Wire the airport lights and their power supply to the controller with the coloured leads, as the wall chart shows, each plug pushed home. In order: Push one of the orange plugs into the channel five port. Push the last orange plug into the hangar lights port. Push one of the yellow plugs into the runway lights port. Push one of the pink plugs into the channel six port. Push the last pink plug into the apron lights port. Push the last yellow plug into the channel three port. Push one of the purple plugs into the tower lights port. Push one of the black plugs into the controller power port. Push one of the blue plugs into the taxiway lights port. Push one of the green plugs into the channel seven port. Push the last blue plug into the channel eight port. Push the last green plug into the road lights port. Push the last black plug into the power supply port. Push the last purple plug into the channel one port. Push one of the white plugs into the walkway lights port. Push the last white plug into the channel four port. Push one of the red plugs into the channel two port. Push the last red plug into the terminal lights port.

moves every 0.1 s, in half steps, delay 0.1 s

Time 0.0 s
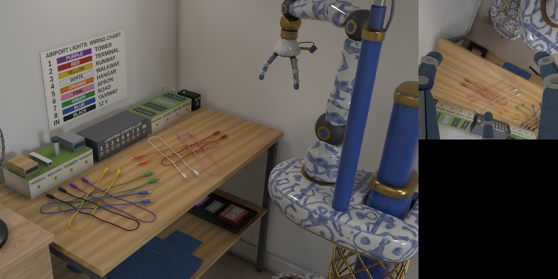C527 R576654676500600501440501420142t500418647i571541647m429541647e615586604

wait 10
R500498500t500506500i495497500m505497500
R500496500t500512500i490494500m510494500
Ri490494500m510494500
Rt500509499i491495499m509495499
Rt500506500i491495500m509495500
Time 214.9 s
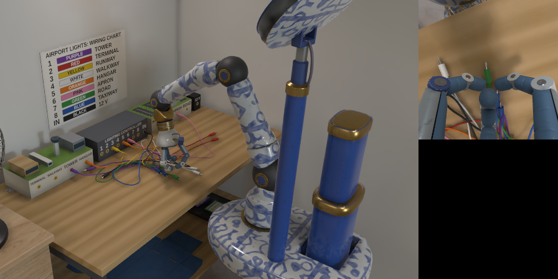C527 R477726633520595476402518490017t500487633i515511632m515491596e523625607

R439494552501516499500i503500500m478513528
R447512543503516494500i500499501m481511521
R466528526501512496500i498498500m484509515
R483534512501508499500i497498500m486508511
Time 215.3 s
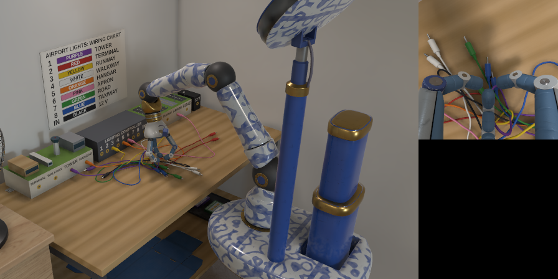C527 R466725643520595475402521501013t500483633i518511633m495503624e515632614

R496524504i498498500m487507510
R499510501501502501500m489506507
hold
hold
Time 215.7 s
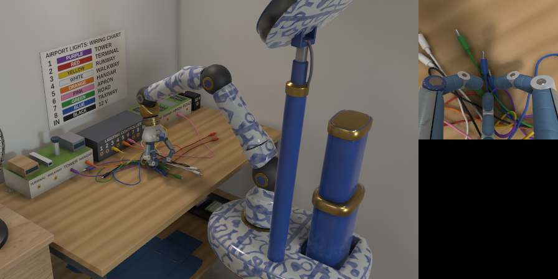C527 R464729643519595475402520504022t500483633i515509633m481511635e512635616

Rm503499499
Rm505497497
Rm506497497
Rm506497501
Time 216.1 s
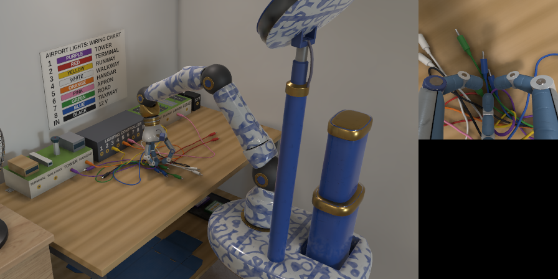C527 R464729643519595475402520504021t500483633i515509633m482510634e512635615

Rm508496502
Rm513493491
Rm513492490
Rm513493489
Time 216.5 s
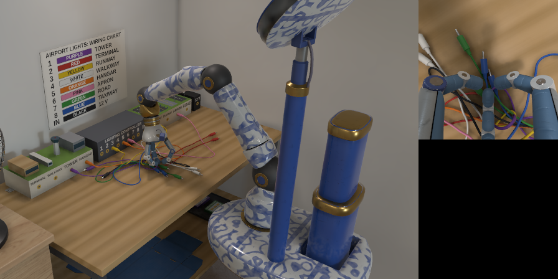C527 R464729643519595475402520504013t500483633i515509633m492504631e512635615

Rm511494488
Rm511494487
Rm510494487
Rm508495486
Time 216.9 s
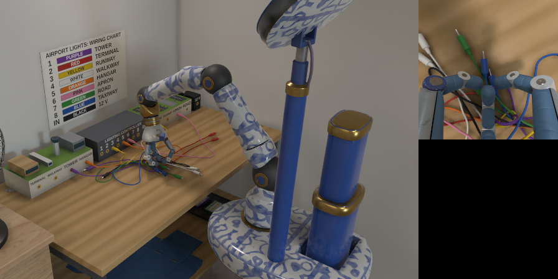C527 R464729643519595475402520504012t500483633i515509633m506497617e512635615

Rm507496486
Rm507496486
Rm506497489
hold
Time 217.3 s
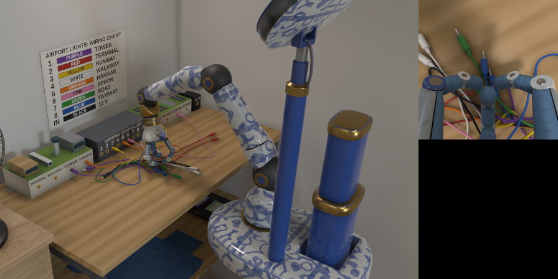C527 R464729643519595475402520504019t500483633i515509633m515491601e512635615

Rm502499496
hold
hold
R507502493500498500500
R514506483500496500500
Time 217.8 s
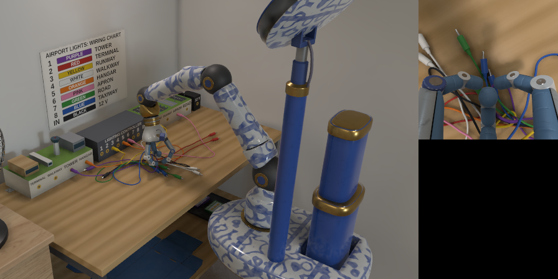C527 R465729643519595475402520504021t500483633i515509633m518490596e512635615

R522510474500494500500
R526512470500492500500
R526514470500492500500
R521516473500492500500
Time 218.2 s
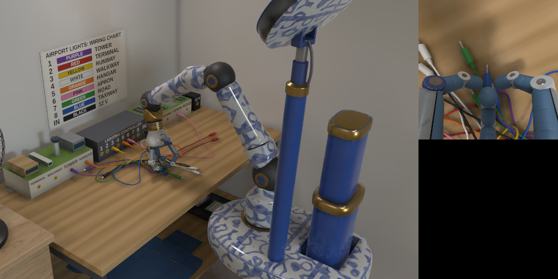C527 R469732638519595476402520499021t500483633i515509633m518490596e515632613

R514518483
R508520491
R503514497499498499500
hold
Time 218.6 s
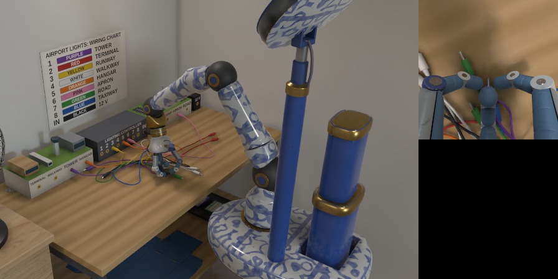C527 R472735635520595476402520496021t500483633i515509633m518490596e516631612

R500500500
hold
hold
R500502500
R500504500
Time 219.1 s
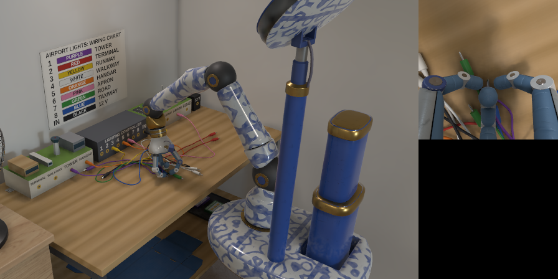C527 R472736635521595476402520495021t500483633i515509633m518490595e515631612

R500506500
hold
R500502500
R500502500
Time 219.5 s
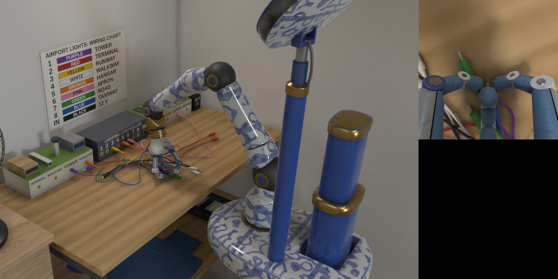C527 R472737635521595476402520495021t500483633i515509633m518490595e515632612

R500504500
R500504500
R500504500
hold
